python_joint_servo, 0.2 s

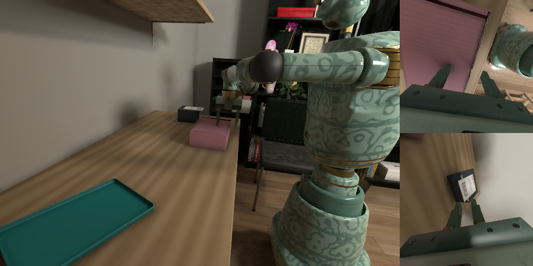R joints 109 59 -124 123 24 -67 33, 594 -270 891, 88 2 -47, 47 -2 88, 22. L joints 101 14 -99 89 118 -97 12, 511 24 843, 0 0 -100, -100 3 0, 70. Torso joints 235. Base. Camera 485 918 1109, 15 -93 -34, -98 -18 5
right.servo_j([1.906, 1.037, -2.157, 2.151, 0.411, -1.166, 0.571])
right.gripper.move(0.022)
left.servo_j([1.763, 0.247, -1.731, 1.547, 2.059, -1.686, 0.215])
left.gripper.move(0.070)
torso.move(0.235)
base.move(0.000, 0.000, 0.000)

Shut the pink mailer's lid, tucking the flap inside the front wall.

right.servo_j([1.915, 1.035, -2.162, 2.147, 0.423, -1.164, 0.549])
left.servo_j([1.761, 0.245, -1.733, 1.545, 2.057, -1.685, 0.215])
